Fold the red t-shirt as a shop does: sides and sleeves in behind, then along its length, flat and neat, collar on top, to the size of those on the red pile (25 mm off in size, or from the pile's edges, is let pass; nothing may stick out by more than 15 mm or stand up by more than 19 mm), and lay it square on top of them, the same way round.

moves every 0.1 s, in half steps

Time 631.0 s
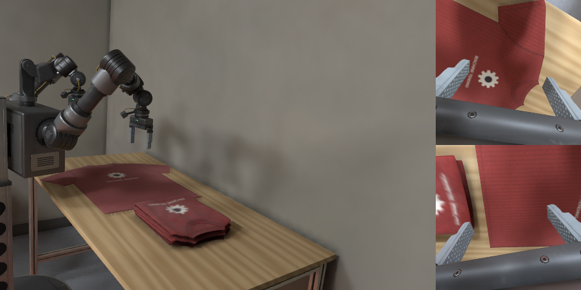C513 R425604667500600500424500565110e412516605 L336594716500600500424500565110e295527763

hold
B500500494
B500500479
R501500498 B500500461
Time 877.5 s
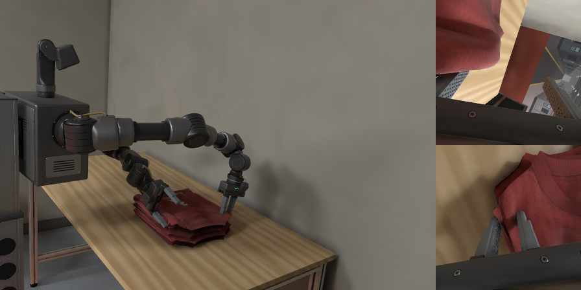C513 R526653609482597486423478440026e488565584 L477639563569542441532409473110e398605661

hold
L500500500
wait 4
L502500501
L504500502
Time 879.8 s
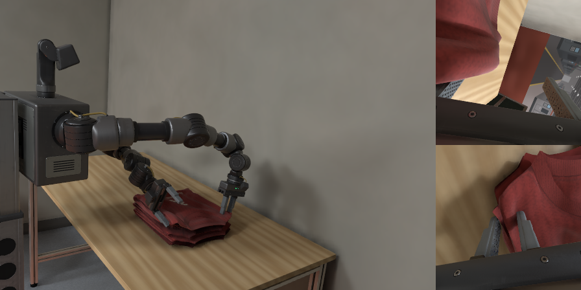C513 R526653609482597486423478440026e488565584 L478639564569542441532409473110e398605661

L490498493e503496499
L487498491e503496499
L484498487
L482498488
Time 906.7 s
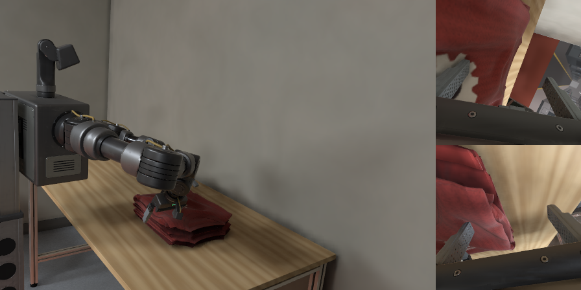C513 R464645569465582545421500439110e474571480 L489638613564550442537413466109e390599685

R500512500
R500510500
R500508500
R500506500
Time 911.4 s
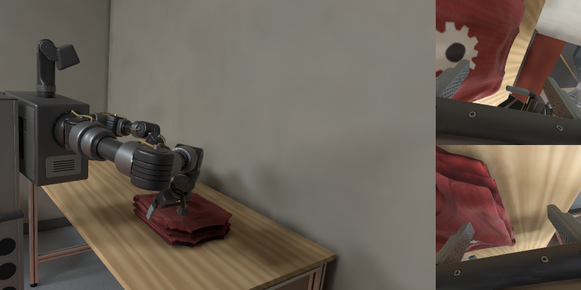C513 R470639563465583544421499439110e470571476 L476624615561557445542418462110e387589693

R539484491 L417484507507500508500
R537488495498500499500 L423492504507500508500
R538490497496500498500 L429500501507502508500
R541492499 L431510497505502507500
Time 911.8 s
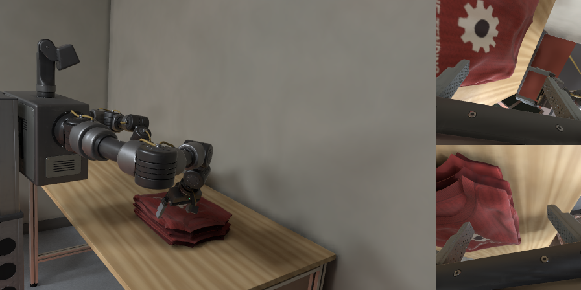C513 R478637562466584543421499439110e472570477 L460623616558563448546422458110e382586701

R544492503497500496500 L431518493505500507500
R538496505 L441522491504500505500
R531498505 L451520490504502505500e494498508
R523500503498500499500 L464516492
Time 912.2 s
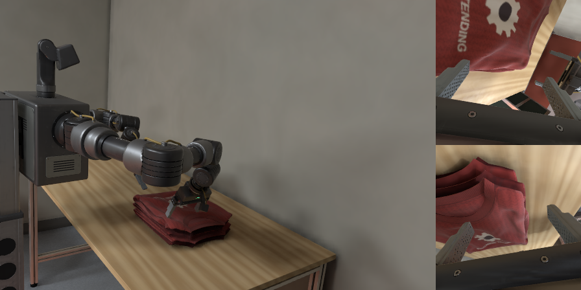C513 R486636563467584542421500439110e475569481 L448627614556566450549425455110e380587703

R517500502 L476512494
R508500502
L497502501
hold
hold
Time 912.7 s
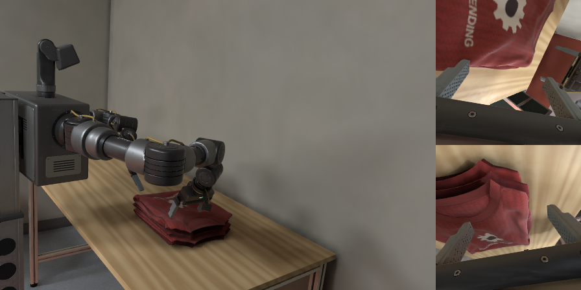C513 R487636563467585542421499439110e476569483 L446629614555567450549425455110e379587704

R508498506498500499500
R518496514496500498500
R530494525494500494500
R539494532492500494500
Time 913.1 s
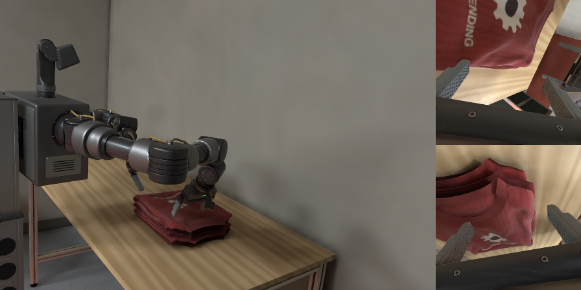C513 R491635566469586540421499439110e479569486 L446629614555567450549425455110e379587704

R544494537490500493500
R543494534490500493500
R533494527493500492500e522484539
R524496519
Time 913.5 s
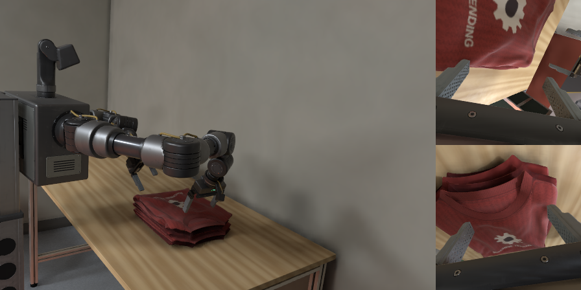C513 R500634573473590534421500439110e486566497 L446629614555567450549425455110e379587704

R510496510497500496500
R504500502498500499500
R500500500
hold
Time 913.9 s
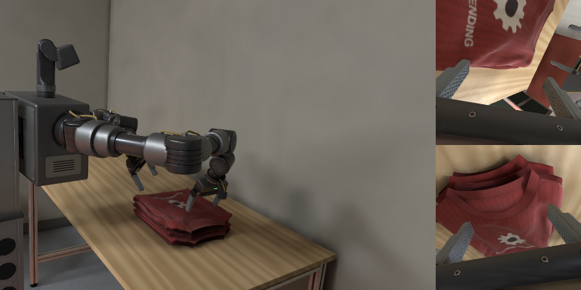C513 R501634574474591533421500439110e487566499 L446629614555567450549425455110e379587704

hold
R505498507498500499500
R512498516496500498500
R524498527494500494500
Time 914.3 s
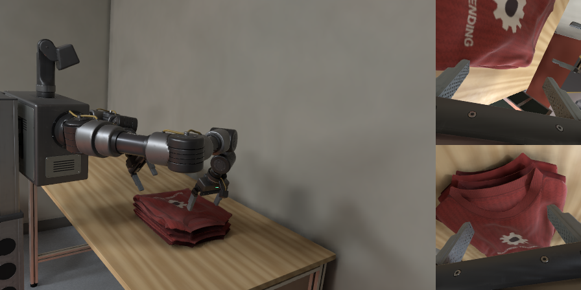C513 R503633576475591532421500439110e488565501 L446629614555567450549425455110e379587704

R534500534492500494500e521476550
R536498539490500493500e522470560
R534496539490500493500e520470561
R527498530494500494500e514474550
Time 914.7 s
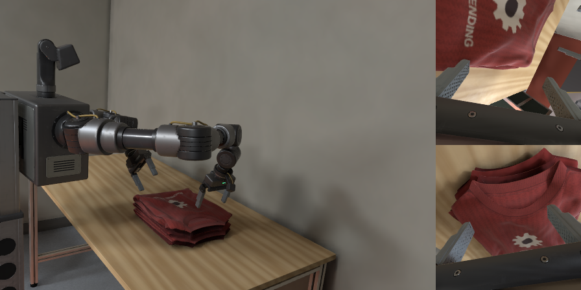C513 R510633584480594526421500438110e492560513 L446629614555567450549425455110e379587704

R519498519496500495500 L498500499
R510498507
hold
R500500500
hold
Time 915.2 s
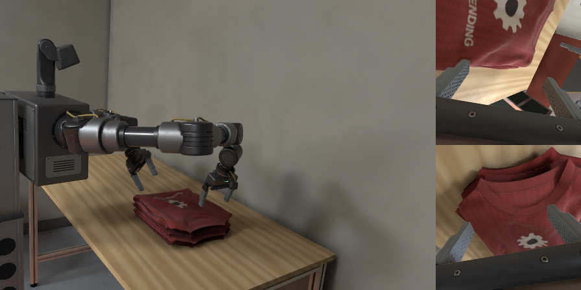C513 R512633586481595524421500439110e493558517 L446629614555567450549425455110e379587704

R499500502500500500460
R494500508500500500460 L500504500
R488500514502500501460 L498510499502500501500
R479502523504500502460 L496518498
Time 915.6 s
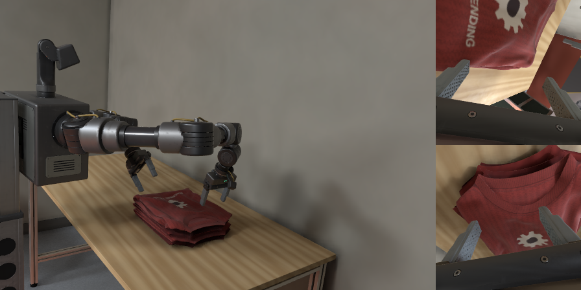C513 R511633588481595525421500439080e494558518 L445630614555567450549426455110e379588703

R471504532504500502460 L495524497
R461508543504500505460 L496522498
R455510551506500506460 L497514501
R454512552506500506460
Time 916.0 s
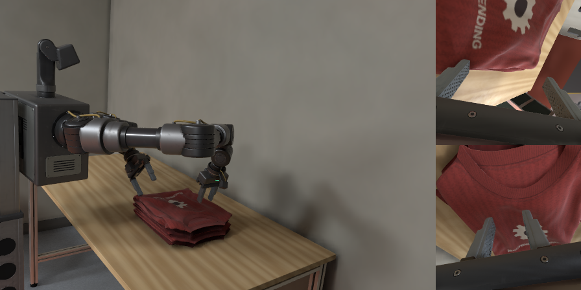C513 R502635597478593528421500439035e495560520 L445634613555567450550426455110e378591703

R454512552507500504460
R453514550507500504473e505506521
R452516547506500506500 L500500500
R453516550504500505500
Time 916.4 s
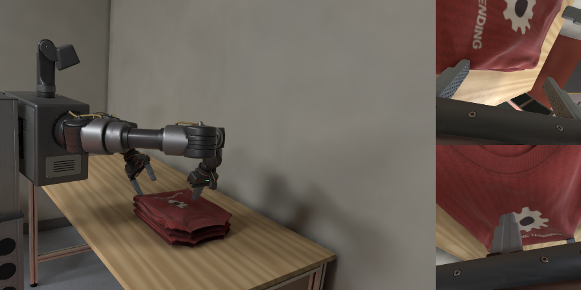C513 R492638608475591532421500439000e496562525 L445634613555567450550426455110e378591703

R453518550505500503500 L500500500
R454522548505500503500
R456524544507500504500
R460522540504500505500
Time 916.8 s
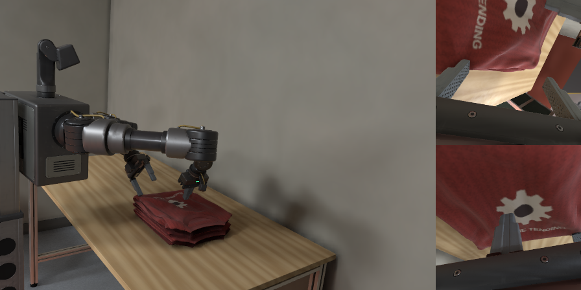C513 R482643618472589535421500439000e497566532 L445634613555567450550426455110e378591703

R467520532503500504500
R476514523504500502500
R485510515
R492504507
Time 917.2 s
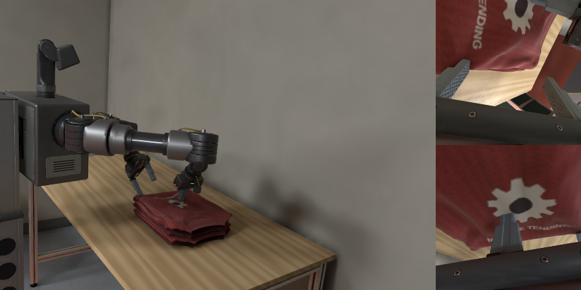C513 R478646622471588537421500439000e497569536 L445634613555567450550426455110e378591703

hold
R500500500
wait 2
L500504500
L500510500
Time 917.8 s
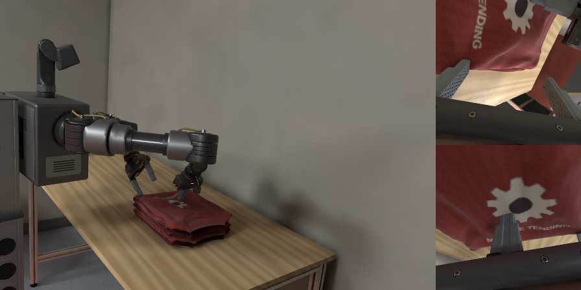C513 R478646622471588537421500439000e497569537 L445634613555567450550426455110e378592703

L500512500
L497512501
L497512501
L500510500
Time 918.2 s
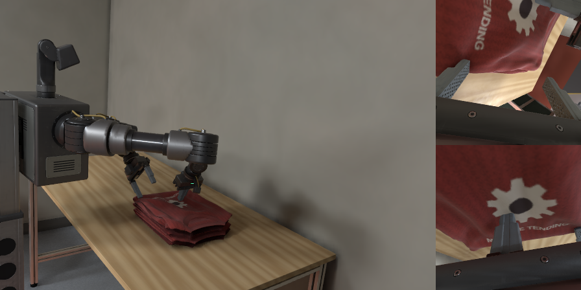C513 R478646622471588537421500439000e497569537 L445637613555567450550426455110e377594703

L500508500
L498506499
L498506499
L500504500
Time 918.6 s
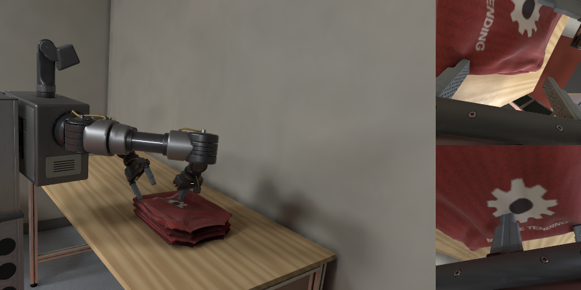C513 R478646622471588537421500439000e497569537 L445638613555567450550426455110e377595703

L500504500
L500504500
L500506500
L500506500
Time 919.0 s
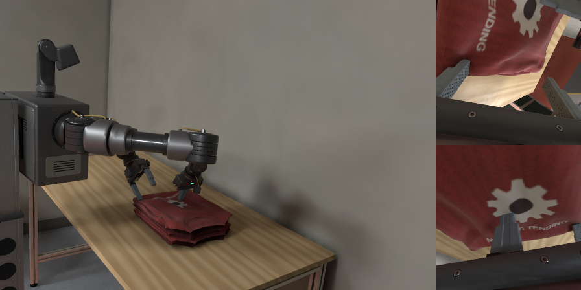C513 R478646622471588537421500439000e497569537 L445639613555567450550426455110e377596703

hold
L500504500
L500506500
L500506500
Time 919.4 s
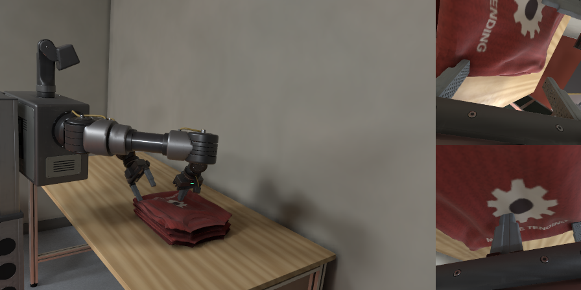C513 R478646622471588537421500439000e497569537 L445640613555567450550426455109e377597702

L500508500
L500508500
L500508500
L500510500
L500500500
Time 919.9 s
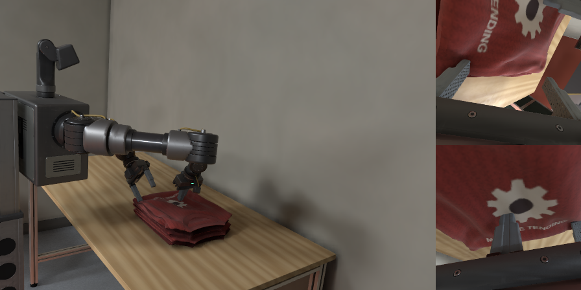C513 R478646622471588537421500439000e497569537 L445641613555567450550426454109e377597702

hold
hold
hold
hold
hold
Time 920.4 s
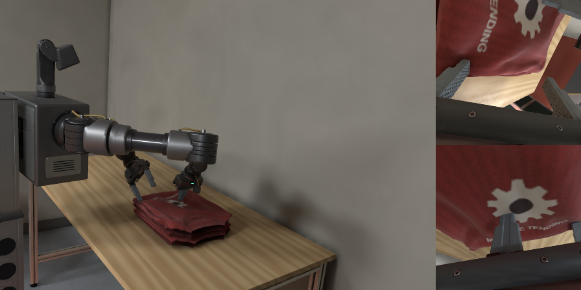C513 R478646622471588537421500439000e497569537 L445640613555567450550426454109e377597702

L500502500
R500502500 L500494500
R500504500 L500486500
R497508501 L500474500498498499500
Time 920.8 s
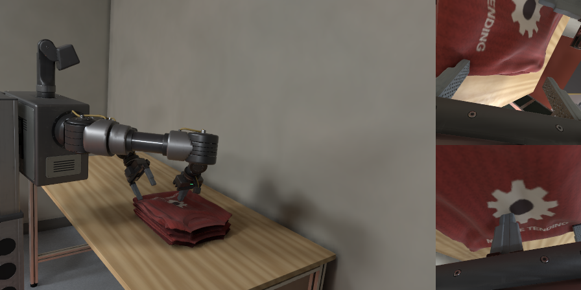C513 R478647622471588537421500439000e497570537 L445638613555567450550426455110e377596703

R497510501 L500464500496498498500
R497510501 L505464496494500494500
R497510501 L515470490492500494500
R497508501 L529480475493500492500
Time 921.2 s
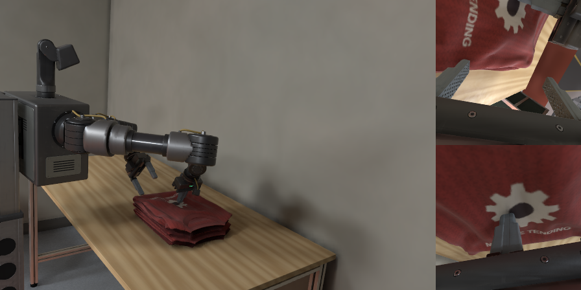C513 R477649623471588537421500439000e498571537 L446632612557564448548423458110e377594703

R498506499 L541484461491500491500
L546490457491500491500
L548494458491500491500
L543500462493500492500
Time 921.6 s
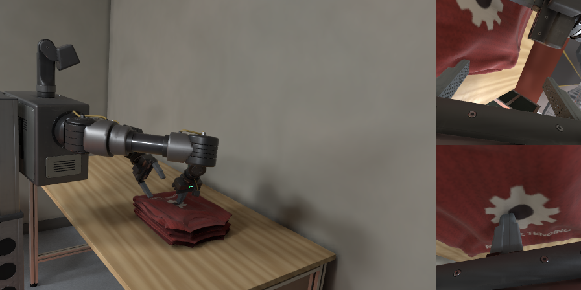C513 R477650622471588537421500439000e497571537 L457630603561556444542417463110e382598696

L537510465493500492500
L530516469495500493500
L526516473496500495500
L518512483497498496500
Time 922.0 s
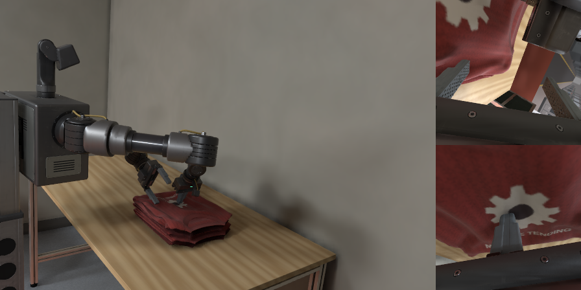C513 R477650622471588537421500439000e497571537 L463632597563552442539414466110e385604690

L511510488497498496500
L505506496
hold
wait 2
R500502500
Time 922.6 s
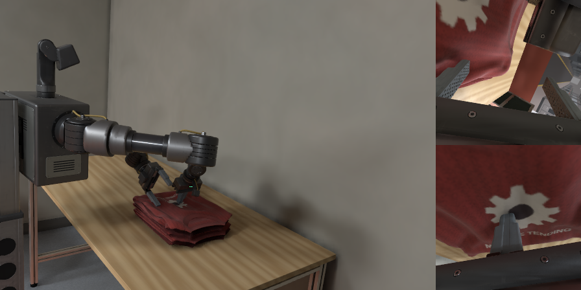C513 R477650622471588537421500439000e497571537 L465634595565550442537413467110e385606688

R500504500
R499504502
R499504502
R500504500
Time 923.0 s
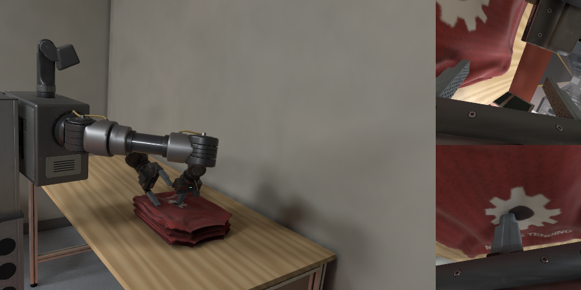C513 R477651623471588537421500439000e497572537 L465634595565550442537413467110e385606688

R500504500
R500504500
R500504500
R500506500
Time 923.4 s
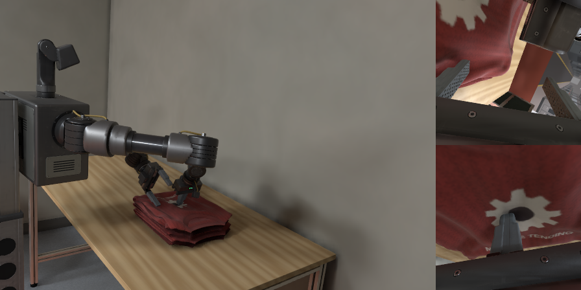C513 R477651623471588537421500439000e497572538 L465634595565550442537413467110e385606688

R498506499
R498506499
R500508500
R500508500
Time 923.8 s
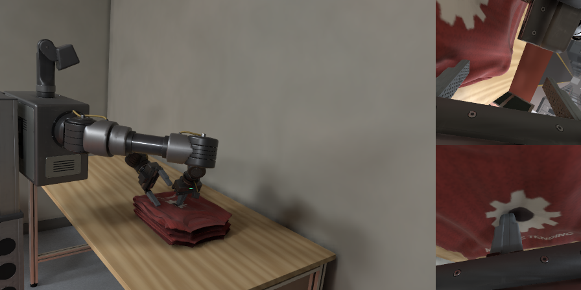C513 R477652623471588537421500439000e497573537 L465634595565550442537413467110e385606688

R500500500
hold
hold
hold
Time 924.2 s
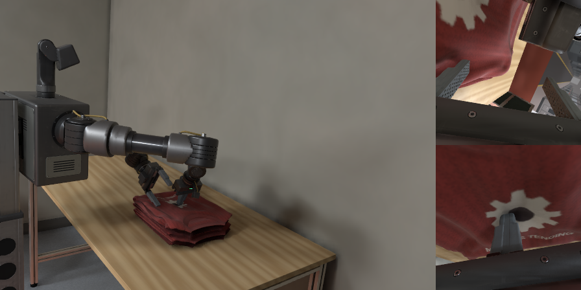C513 R477652623471588537421500439000e497573538 L465634595565550442537413467110e385606688

hold
hold
L500502500
L500506500
L500508500
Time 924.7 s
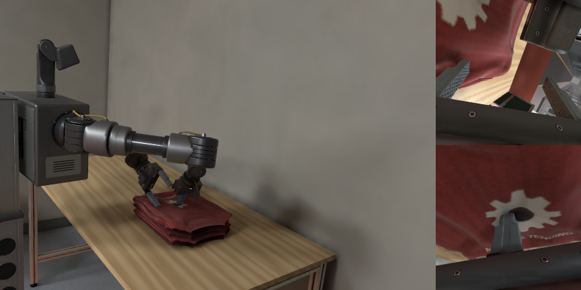C513 R477652623471588537421500439000e497573538 L465634595565550442537413467110e385606688

L500510500
L500510500
L499510502
L501508503
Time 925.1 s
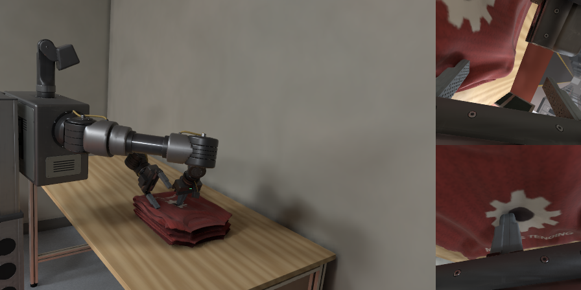C513 R477652623471588537421500439000e497573538 L465636595565550442537413467110e384608688

L502506501
L500504500
L500504500
L500506500
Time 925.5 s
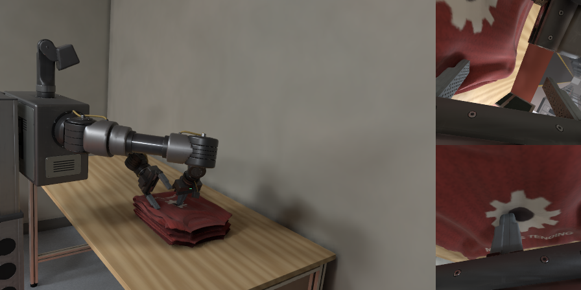C513 R477652623471588537421500439000e497573538 L465637595565550442537413467110e384609688

L500506500
L500506500
hold
R500500500 L500500500
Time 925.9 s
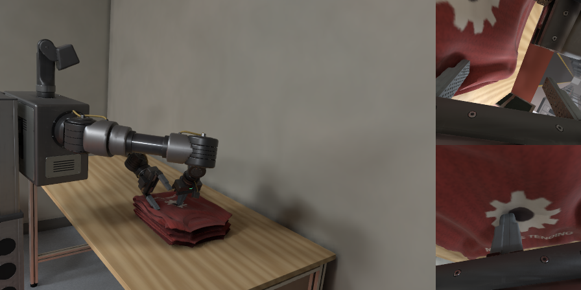C513 R477651623471588537421500439000e497573538 L465638595565550442537413467109e384609687

hold
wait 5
L499500497
L497500496
L497502494
